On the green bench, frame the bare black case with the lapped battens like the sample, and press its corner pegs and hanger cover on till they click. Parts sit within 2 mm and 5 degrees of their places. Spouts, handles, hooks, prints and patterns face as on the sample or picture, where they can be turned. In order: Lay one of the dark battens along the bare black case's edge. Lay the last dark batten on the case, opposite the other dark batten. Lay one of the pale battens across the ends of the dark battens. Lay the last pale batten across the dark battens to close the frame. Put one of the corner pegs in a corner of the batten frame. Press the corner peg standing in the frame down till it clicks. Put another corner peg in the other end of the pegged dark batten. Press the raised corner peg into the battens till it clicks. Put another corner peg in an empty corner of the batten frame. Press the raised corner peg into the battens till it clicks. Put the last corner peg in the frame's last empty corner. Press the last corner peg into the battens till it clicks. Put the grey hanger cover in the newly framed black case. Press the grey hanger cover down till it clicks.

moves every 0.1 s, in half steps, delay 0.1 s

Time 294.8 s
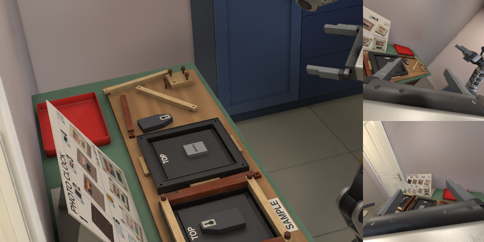C534 R524631633427507432432499573110e588689699 L562662555415507553546460579110e652707496

hold
B504500494
B514500480
B526499463
R496502500 L494502499 B535498449
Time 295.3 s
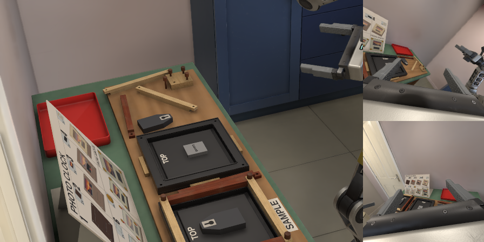C534 R523631636424507435435499576110e588689700 L558661557417507556549460577110e647707495

R498502502 B539498442
B538498444
B532499453
B521499468
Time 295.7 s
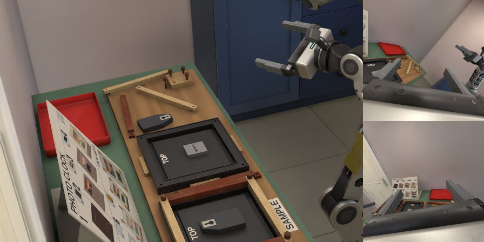C534 R515631651414507449449499586110e591689702 L536662567428507569561460568110e615707491

R502498500 B509500487
R502498500 L506498499 B510500506
R502498498 B523500521
B538501530
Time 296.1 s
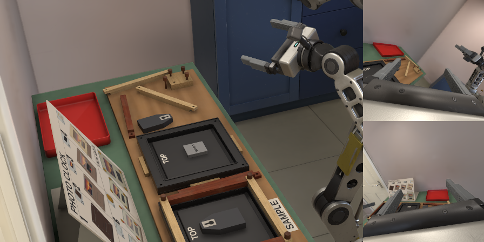C534 R512631652413507451451499587110e590689703 L531661568430507571563460566110e603707490

R490504497 B546501534
B544501532
B534501525
B519501514
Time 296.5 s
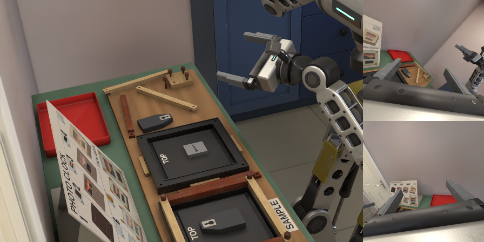C534 R486631635418507443442499582110e562689694 L514662553423507564556460572110e596707483

hold
hold
hold
hold
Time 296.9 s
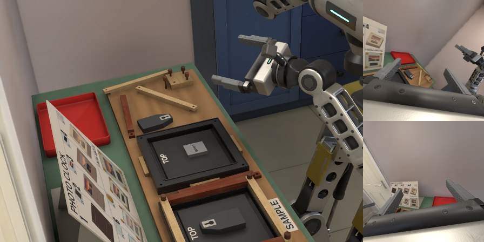C534 R484631632419507441441499581110e554689691 L512661551422507563555460573110e594707481

hold
hold
R500502500500500500460
R496510498502496498460
R490520494506492498460
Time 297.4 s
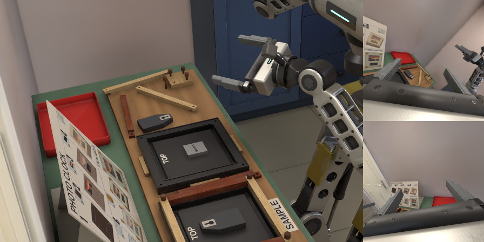C534 R484631632419507441441499581096e555689691 L512661550422507562555460573110e594707481

R480540490512486496465
R472558488516482494500
R466570486520478492500
R464578482522474490500
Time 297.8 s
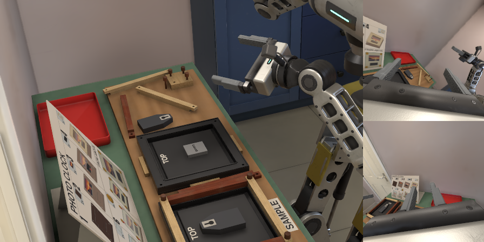C534 R480640630426515435433495574035e556690690 L512661550422507562555460573110e594707481

R464580482522472490500
R464580484522474490500
R464578486522474490500
R464578486522474490500
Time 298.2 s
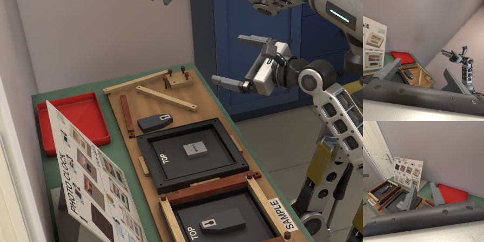C534 R471657626442531425419489558035e553686692 L512661550422507562555460573110e594707481

R464578484522472492500
R466578484522474492500
R468574488520476492500
R470568492520478492500
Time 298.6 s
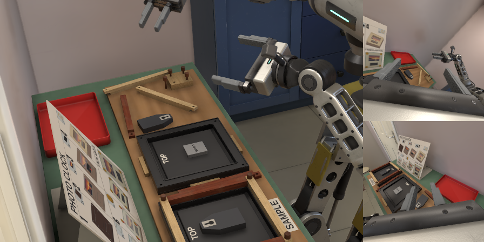C534 R464675623461547421408487538035e546677693 L512661550422507562555460573110e594707481

R468570492520478492500
R466576490522476492500
R464580486522474490500
R464580486522474490500
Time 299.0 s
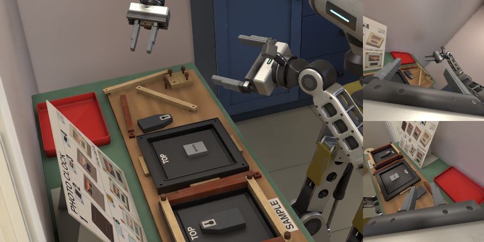C534 R456691621478561424403488519035e534674688 L512661550422507562555460573110e594707481

R466578488522474492500
R464578490524474492500
R466578490522474492500
R468576490520478492500
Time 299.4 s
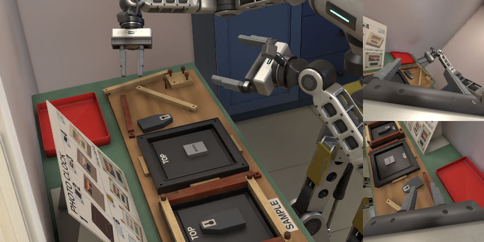C534 R449708618498574433400494496035e519679672 L512661550422507562555460573110e594707481

R476570494516484494500
R484562498510490496500
R492548500506494498500
R496532500
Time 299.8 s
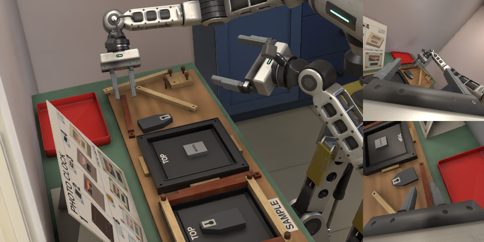C534 R443724616510581443402500482035e509678656 L512661550422507562555460573110e594707481

R498518502
R500508502
R500504500
hold
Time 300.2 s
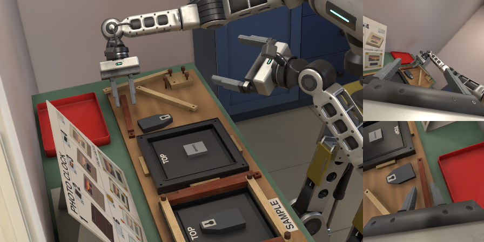C534 R443728616511582444402500481035e509678654 L512661550422507563555460573110e594707481

hold
hold
R500504500
R498508500
R498516502
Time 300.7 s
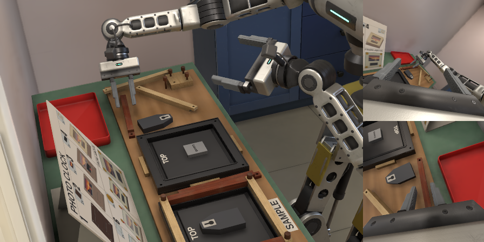C534 R443729617511582444402500481035e509678654 L512661550422507562555460573110e594707481

R498522502500502502500
R500526502
R500526502
R500518500
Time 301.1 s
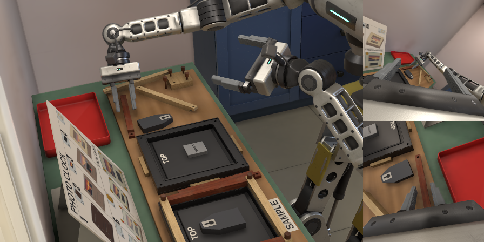C534 R443733617510582444402499482035e509679653 L512661550422507562555460573110e594707481

R500510500
hold
R500502500
R500500500500500500465
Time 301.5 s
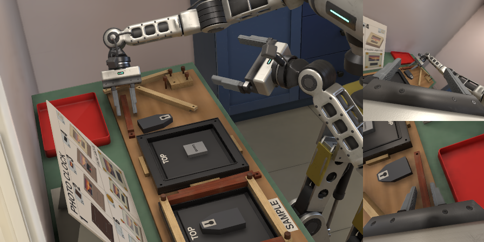C534 R443736617510582444402499482035e508680651 L512661550422507562555460573110e594707481

hold
R500500500
hold
R500498500
R500490500
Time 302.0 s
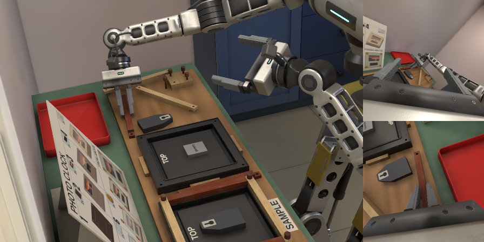C534 R443736617510582444402499482016e508680651 L512661550422507562555460573110e594707481

R500476500
R500454500
R500436498500502500500
R506438494500508500500
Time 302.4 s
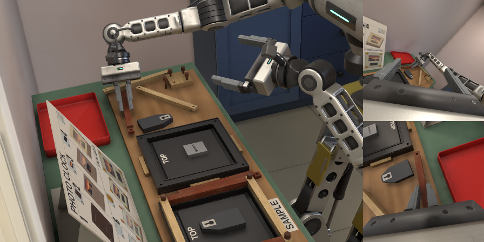C534 R443731617510582444402499482016e509679654 L512661550422507563555460573110e594707481

R512450490500516498500
R520470482498524498500e531522542
R526488476498532500500
R530498474500536500500
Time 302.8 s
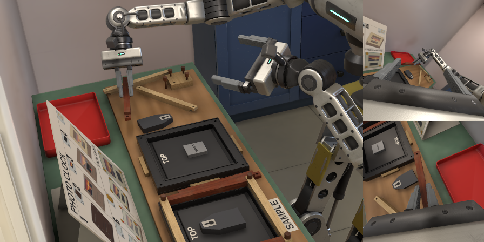C534 R446720614502582443400500497016e516682665 L512662550422507563555460573110e594707481

R530498474500536500500
R530498472498536500500
R530500472498538500500
R530500474500538500500
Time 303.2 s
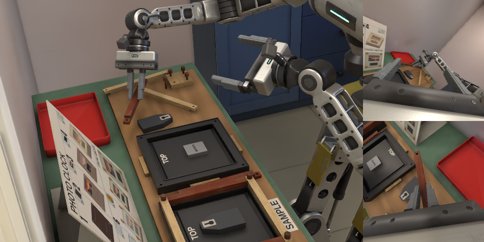C534 R452720609487582444402499521016e522684672 L512661550422507563555460573110e594707481

R532498474500536498500
R532500474498536498500
R530500476498538500500
R530500476500538500500
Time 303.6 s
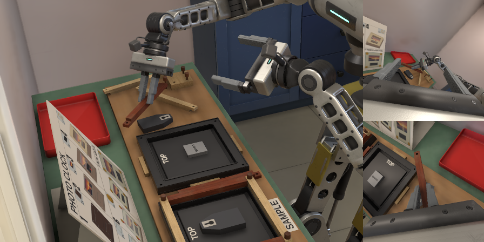C534 R459719603472582450412500548016e528684678 L512661550422507563555460573110e594707481

R530500476500538498500
R532500476500538498500
R532502476500538500500
R532502476500538500500
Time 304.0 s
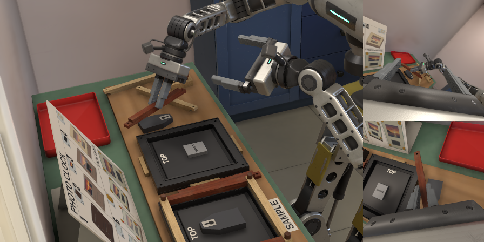C534 R466719598459582460430500571016e529686678 L512661550422507563555460573110e594707481

R532500478500538500500
R532498478500538500500
R532500478500538498500
R528506480500534500500
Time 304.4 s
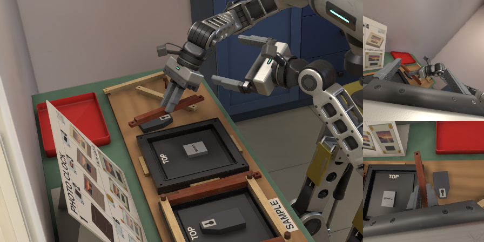C534 R473719593449582473453499588016e529693671 L512661550422507562555460573110e594707481

R522516484500526500500
R516528490500516500500
R508536496500508500500
R504532498
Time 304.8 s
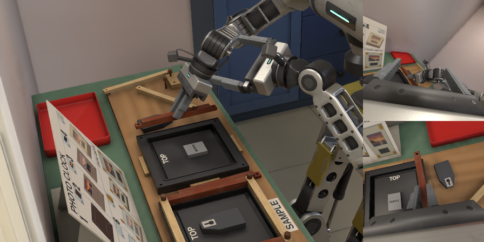C534 R478723589445582484472499596016e529700664 L512661550422507562555460573110e594707481

R500520500
R500510500
R500506500
hold
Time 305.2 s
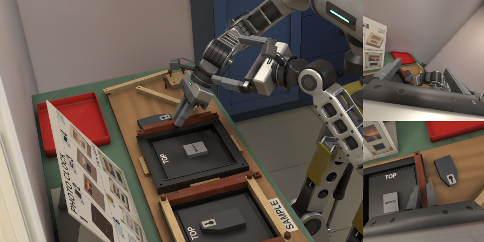C534 R479728589445582485473500596016e531701664 L512661550422507563555460573110e594707481

R500502500500502500500
R500500500
hold
hold
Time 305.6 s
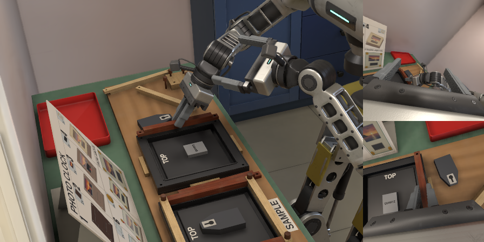C534 R478728589445582485473500596016e531701664 L512661550422507562555460573110e594707481

R502504500494498496500
R504508500488498492500
R504508502486500494500
R500506502490500498500
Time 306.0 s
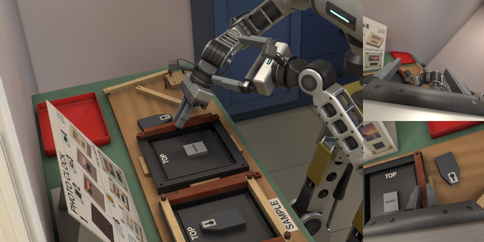C534 R479729589448583480473506596016e532701665 L512661550422507563555460573110e594707481

R496504502494500500500
R494504504498500502500
R496504502508500504500
R498502500516500506500
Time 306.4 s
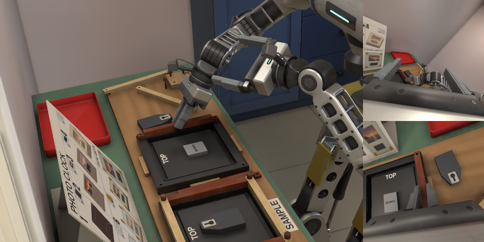C534 R478730590447582477473509596016e534701668 L512661550422507562555460573110e594707481

R500504500514500506500
R502504498
R502504498502500500500
hold
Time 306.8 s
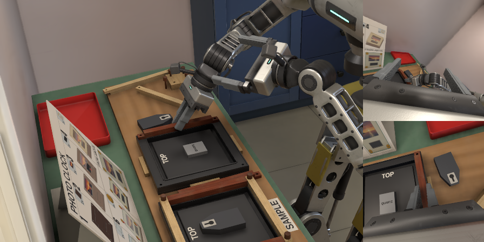C534 R478731589445582484473500596016e532702665 L512661550422507562555460573110e594707481

hold
R500502500500500500519
hold
hold
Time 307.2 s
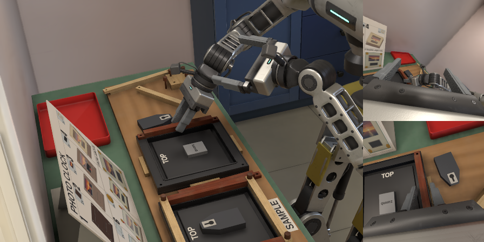C534 R478731590445582484473500596035e532702665 L512662550422507562555460573110e594707481

hold
R500494500 L502504496498500498500
R500484500 L504512486494500496500
R502468496 L510526472488500494500
R506454490 L517546454480498488500
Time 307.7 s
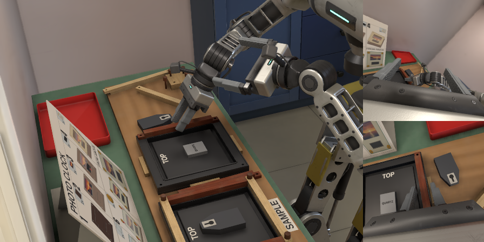C534 R478730589445582484473500596035e532702664 L512663549422509562555461574110e595706479

R514452472500500502488 L523560440474498484500
R527464448e467494458 L525566430472498482500
R537480428498498502500e457486447 L527568426470498480500
R545492415498498504500e453484435 L527570426470498480500
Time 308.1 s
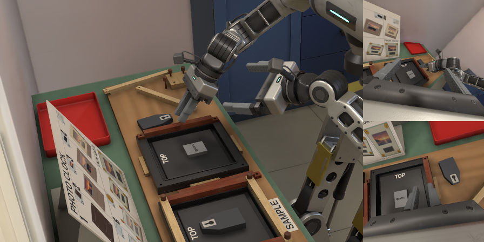C534 R482721583444581484473500596023e526701658 L517675537424529558550469581110e607698468

R549500409498498506500e455484421 L527570426470498480500
R549502407e455478415 L527570424468498480500
R549502407498498504500e459472407 L527570424468498480500
R549502407498498504500e465468404 L527568424470498480500
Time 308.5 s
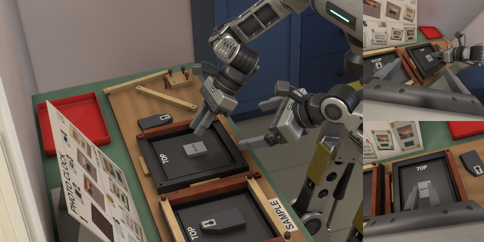C534 R492720563441579482471500596023e516697642 L523690520429553547544482588110e621686460

R549502409498498504500e473462400 L527564426470498480500
R547504411498498504500e481458400 L527560432472498482500
R541510423498498504500e491462414 L523548444478498486500
R533520442e499474436 L514532462486500490500
